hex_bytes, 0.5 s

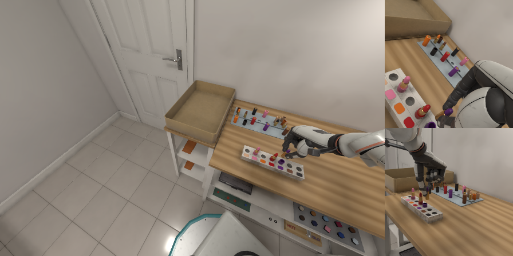R 426 509 307, 0 100 3, 4 -3 100, 1, tips 22 50 176, 23 81 178, 9 64 90, -14 60 80, -31 59 73. Base. Camera 611, 0 75 66, 100 0 0

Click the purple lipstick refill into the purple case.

81276F851800800800FFF800800800800800800800800800800800800800800800800800800
